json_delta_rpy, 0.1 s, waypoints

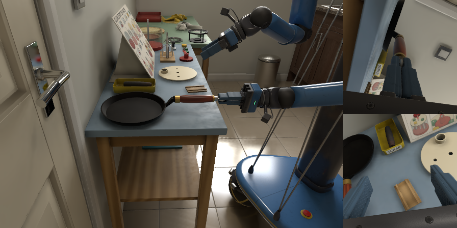R 451 -240 152, 73 -36 -58, -51 -85 -11, 94. L 472 -65 43, 95 -32 1, 6 18 98, 6. Base. Camera 911 544 418, -33 -79 -52, -93 37 1

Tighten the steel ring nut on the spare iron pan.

{"right": {"position": {"x": 0.6, "y": 0.2, "z": 0.1}, "rotation": {"roll": -0.1, "pitch": 0.1, "yaw": 0.1}}, "left": {"position": {"x": -0.3, "y": 0.1, "z": -0.6}, "rotation": {"roll": 25.9, "pitch": -8.7, "yaw": -1.5}, "grip": 0.00}, "base": {"forward": -0.2, "left": -0.4, "turn_left": 0.0}}
